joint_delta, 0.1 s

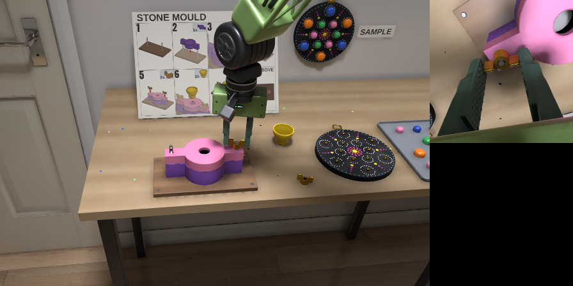R joints -1 28 117 0 35 44, 724 15 94, -1 0 -100, 68 74 0, 37. Torso joints 569. Base. Camera 216 464 605, 63 -48 -60, -59 -81 3

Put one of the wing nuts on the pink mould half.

R498502500492500535510 B500500500
